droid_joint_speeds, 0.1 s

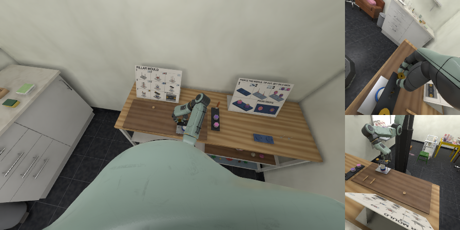R joints 32 19 83 38 -109 -94, 530 -149 162, 0 0 -100, 30 95 0, 19, tips 19 36 148, 30 74 150, 8 74 149, -13 52 67. Torso joints 834. Camera 97 -13 979, 51 -10 -86, -19 -98 0

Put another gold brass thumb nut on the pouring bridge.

[0.00, 0.00, -0.03, 0.00, 0.02, -0.01, 0.97, 0.000, 0.000, 0.000, 0.000, 0.000, 0.000, 0.000, 0.000, 0.000, 0.000, 0.000, 0.000, 0.000]
